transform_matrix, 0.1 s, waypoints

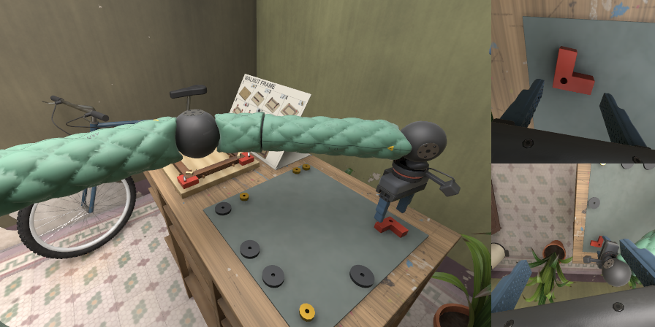R 677 -419 483, 0 0 -100, 0 100 0, 110. L 869 -325 63, 0 0 -100, -89 46 0, 70. Base. Camera 284 -330 519, 64 55 -54, 64 -77 -3
right matrix: -1.000 0.000 -0.002 0.677 0.000 1.000 0.001 -0.419 0.002 0.001 -1.000 0.483; gripper: 0.110
left matrix: -0.456 -0.890 0.002 0.869 -0.890 0.456 -0.001 -0.325 0.000 -0.002 -1.000 0.063; gripper: 0.070
base: 0.000 0.000 0.000

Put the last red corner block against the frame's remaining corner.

right matrix: -1.000 0.000 -0.001 0.677 0.000 1.000 0.000 -0.419 0.001 0.000 -1.000 0.483
left matrix: -0.456 -0.890 0.002 0.870 -0.890 0.456 0.000 -0.324 -0.001 -0.002 -1.000 0.032
